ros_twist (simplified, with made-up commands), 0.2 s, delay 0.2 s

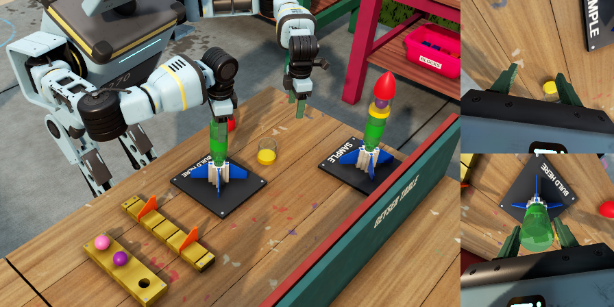R 501 -50 202, 0 0 -100, -77 64 0, 59. L 563 257 132, 1 0 -100, 75 -66 1, 70. Base. Camera 1185 -928 1105, -44 60 -66, 80 61 2

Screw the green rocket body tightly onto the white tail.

right_twist: {linear: {x: 0.000, y: 0.000, z: 0.002}, angular: {x: 0.00, y: 0.00, z: 0.00}}
right_gripper: {position: 0.052}
left_twist: {linear: {x: 0.000, y: 0.000, z: 0.000}, angular: {x: 0.00, y: 0.00, z: 0.00}}
left_gripper: {position: 0.070}
cmd_vel: {linear: {x: 0.000, y: 0.000}, angular: {z: 0.00}}
